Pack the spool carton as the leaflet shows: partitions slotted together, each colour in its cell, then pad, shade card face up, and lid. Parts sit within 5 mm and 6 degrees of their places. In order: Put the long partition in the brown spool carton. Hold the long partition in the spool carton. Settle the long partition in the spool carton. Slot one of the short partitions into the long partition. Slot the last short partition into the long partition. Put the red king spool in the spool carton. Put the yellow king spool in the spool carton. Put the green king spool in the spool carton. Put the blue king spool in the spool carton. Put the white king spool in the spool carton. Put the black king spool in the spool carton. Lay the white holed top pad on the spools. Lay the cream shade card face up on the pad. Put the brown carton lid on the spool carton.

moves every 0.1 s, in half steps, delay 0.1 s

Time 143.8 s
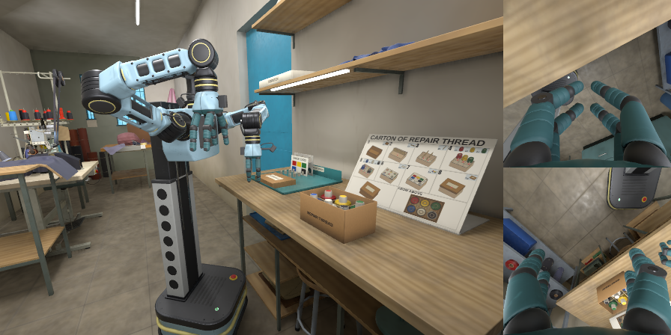C512 R468515410500600500528500596112t519434631i519566631m481566631r481434631e395478418 L497556472498599489497489401009t519513631i519488631m481487631r481512631e507491552

B490522486
B494514491
hold
hold
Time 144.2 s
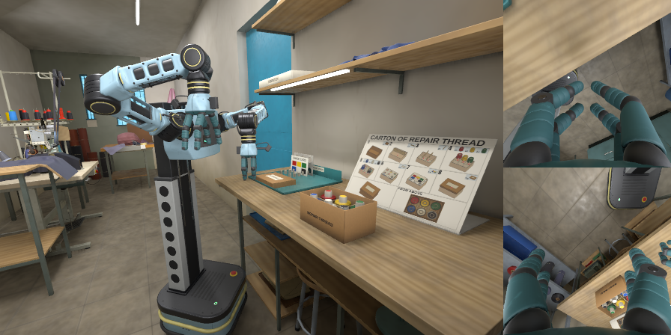C512 R464515416500600500531500595112t519434631i519566631m481566631r481434631e390478426 L494556477498599489494489401009t519513631i519488631m481487631r481512631e507491557

hold
hold
hold
L498498509t500501500i500499500m500499500r500501500
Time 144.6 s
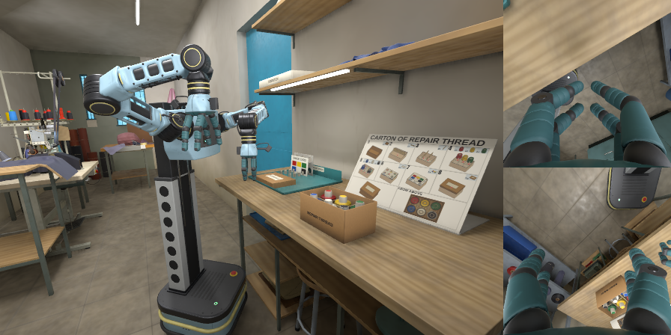C512 R464515415500600500531500595112t519434631i519566631m481566631r481434631e390478426 L494557476498599490494490401009t519513631i519488631m481487631r481512631e507490557

L503498520497496503500t500504500i500496500m500497500r500504500
L512500538491490506500
L525500570485482512500m500497500
L535498600479474516500t500501500r500501500
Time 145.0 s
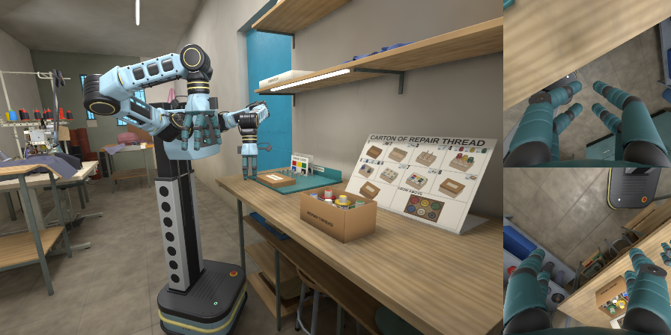C512 R464515415500600500531500595112t519434631i519566631m481566631r481434631e390478426 L496557481496599486499485401016t519516631i519484631m481485631r481516631e511490564

L540498622474468519500
L542498629473466522500
L541500632473466524500
L541500632473466524500
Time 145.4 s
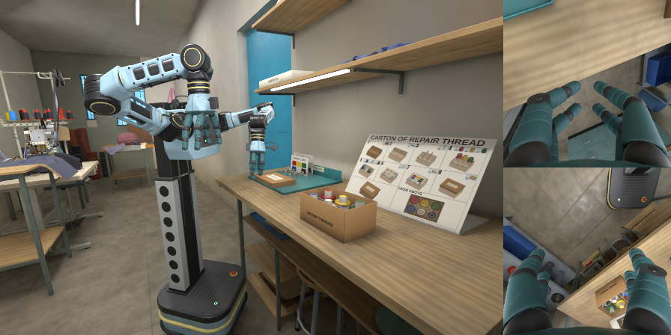C512 R464515415500600500531500595112t519434631i519566631m481566631r481434631e390478426 L503556500489594469519471406017t519516631i519484631m481484631r481516631e520491592

L541500632473466524500
L543500631473466524500
L541500632473466524500e439536677
L543500631473466524500
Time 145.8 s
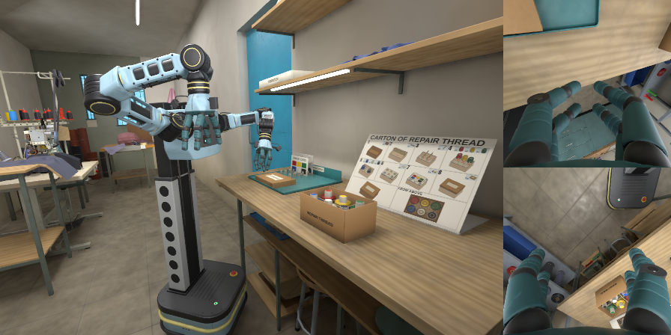C512 R464515415500600500531500595112t519434631i519566631m481566631r481434631e390478426 L510556521485586452541461418017t519516631i519484631m481484631r481516631e515497623

L543500631473464522500
L543500631473464522500
L543502631473466522500
L543502631473466522500
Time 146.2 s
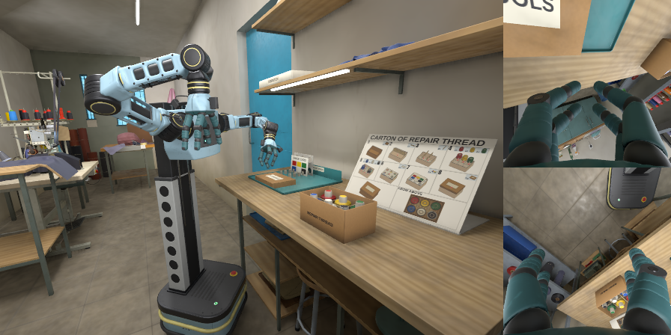C512 R464515415500600500531500595112t519434631i519566631m481566631r481434631e390478426 L517556539486577438559456433017t519516631i519484631m481484631r481516631e503502643

L543502631473466522500
L543502631473466522500
L542500629473466522500
L542500629473466522500
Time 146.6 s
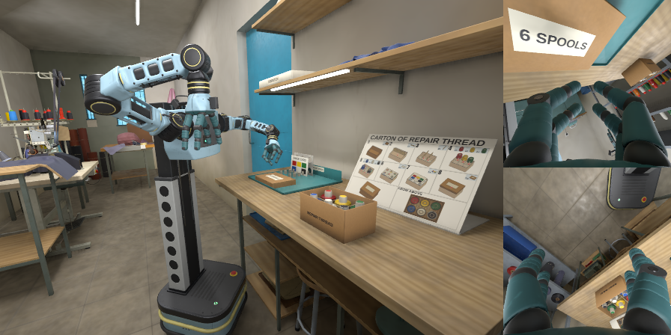C512 R464515415500600500531500595112t519434631i519566631m481566631r481434631e390478426 L525556563491563423578456456017t519516631i519484631m481484631r481516631e478506660

L542500629473464522500
L543502631473464522500e432504516
L542502629473464522500e445506510
L544502629473466522500e460512506
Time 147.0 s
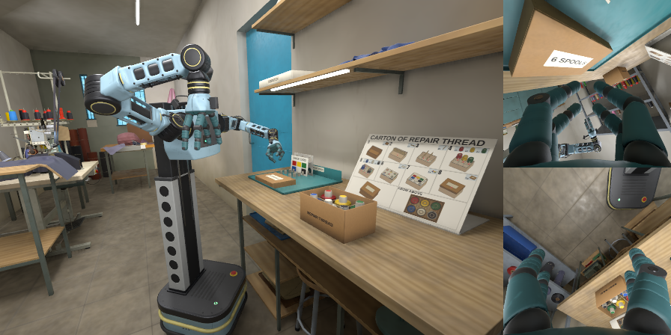C512 R464515415500600500531500595112t519434631i519566631m481566631r481434631e390478426 L532556584501549413590461480017t519516631i519484631m481484631r481516631e466506664

L544500627471466522500
R498500501 L545502625471466522500
L549502624472466520500
L553504623473466522500
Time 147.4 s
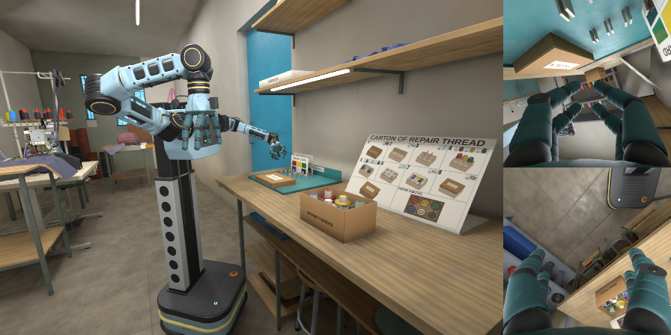C512 R464515415500600500531500595112t519434631i519566631m481566631r481434631e390478426 L541556605513535407596472503017t519516631i519484631m481484631r481516631e463507664

L555504622473466522500
L557506622473464522500
L556510611474466519500
L557516599476468519500
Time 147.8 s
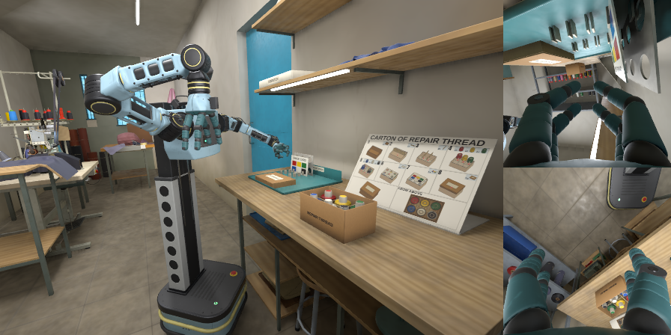C512 R464515415500600500531500595112t519434631i519566631m481566631r481434631e390478426 L550556625528523407596487525017t519516631i519484631m481484631r481516631e469507663

L559526575478470518500
L558536555481474515500
L548536533485480512500
L534530520490486509500
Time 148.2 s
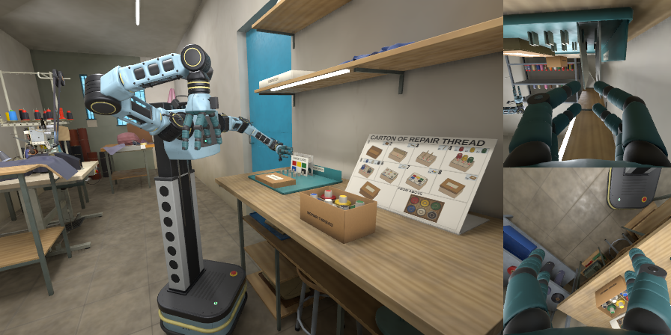C512 R464515415500600500531500595112t519434631i519566631m481566631r481434631e390478426 L559560635539516409592498539017t519516631i519484631m481484631r481516631e478509660

L519518508
hold
L502504499500498500500
L499500498
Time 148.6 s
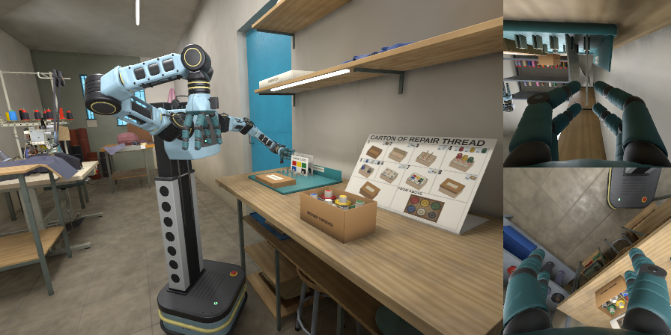C512 R464515415500600500531500595112t519434631i519566631m481566631r481434631e390478426 L563564637542514411590502543017t519516631i519484631m481484631r481516631e485511657

hold
hold
L501500496
L502500491
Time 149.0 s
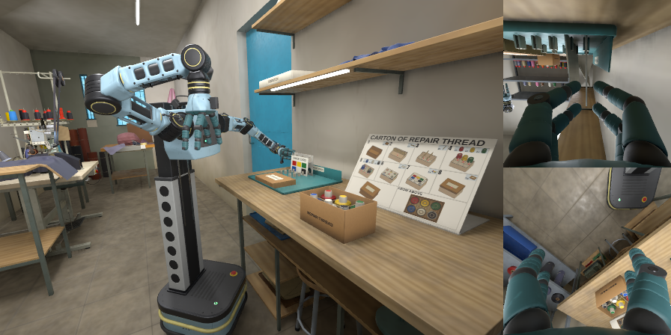C512 R464515415500600500531500595112t519434631i519566631m481566631r481434631e390478426 L563564637543514411590502544017t519516631i519484631m481484631r481516631e485511657

L507500480498500501500
L509502473
L512502468
L512502468
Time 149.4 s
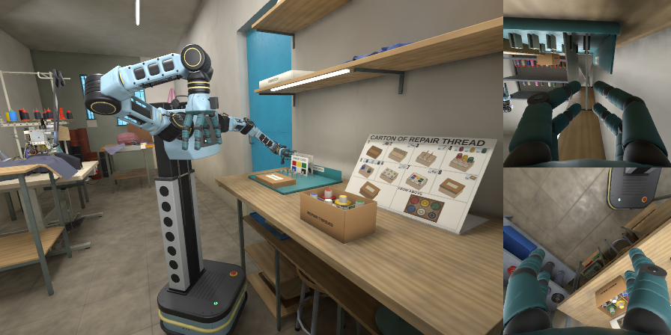C512 R464515415500600500531500595112t519434631i519566631m481566631r481434631e390478426 L565564633543513411590503543017t519516631i519484631m481484631r481516631e486511656

L511500472
L507500480
L503498487
L500498494
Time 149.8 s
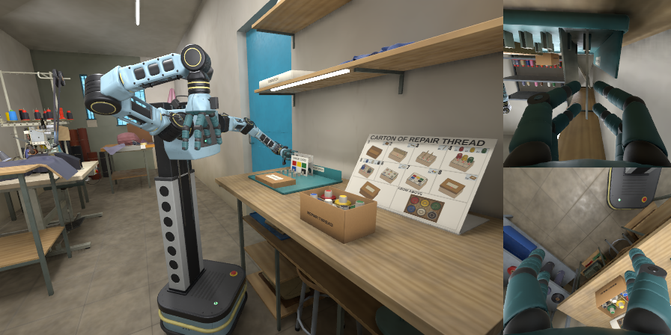C512 R464515415500600500531500595112t519434631i519566631m481566631r481434631e390478426 L566565629543513411590503543017t519516631i519484631m481484631r481516631e486511656

hold
L498498501501500502500t500494500i500506500m500505500r500495500
hold
Lt500494500r500495500
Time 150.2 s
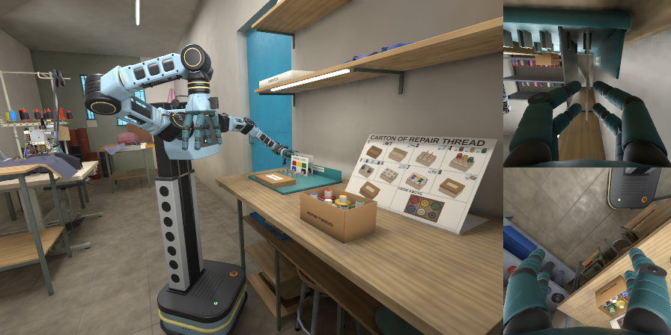C512 R464515415500600500531500595112t519434631i519566631m481566631r481434631e390478426 L566564629543514411590503544012t519514631i519486631m481485631r481514631e486511656

Lt500494500i500506500m500505500r500495500
Lt500494500i500506500m500505500r500495500
Lt500494500i500506500m500505500r500495500
Lt500499499i500501499m500505500r500495500
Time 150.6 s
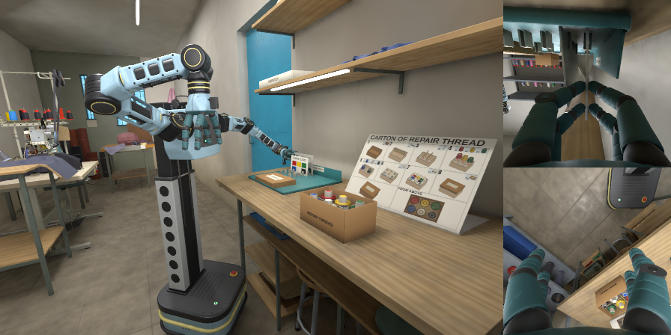C512 R464515415500600500531500595112t519434631i519566631m481566631r481434631e390478426 L566564629543514411590504544000t519507632i519491632m481491631r481508631e486511656

L498492501t500494497i500508496m500506497r500494497
L498484499t500487493i500520490m500518491r500483491
L498468501t500480489i500530482m500527483r500474483
L496450501t500479488i500531480m500529481r500472481
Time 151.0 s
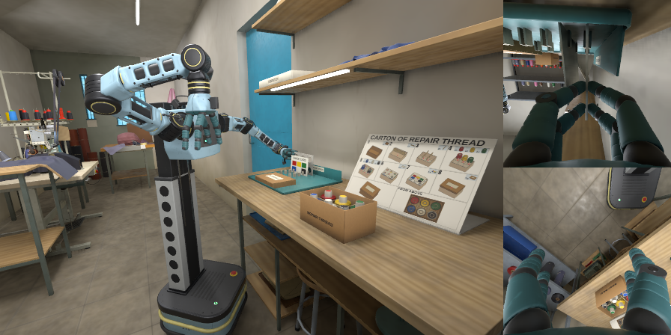C512 R464515415500600500531500595112t519434631i519566631m481566631r481434631e390478426 L566563629543514411590504544000t519506631i519493631m481493631r481506631e484510657

L492424508498498501500
L487402514497498503500
L483386515495498505500
L483382507494498510500
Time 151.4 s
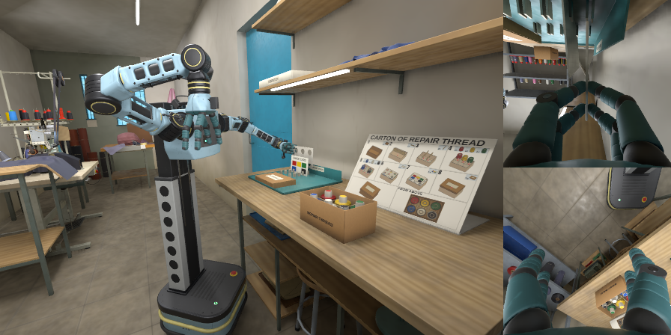C512 R464515415500600500531500595112t519434631i519566631m481566631r481434631e390478426 L565551630543514411589505545000t519506631i519493631m481493631r481506630e478508660

L489400480493496514500
L499424449491494521500
L510456411487490528500
L519478383484490533500
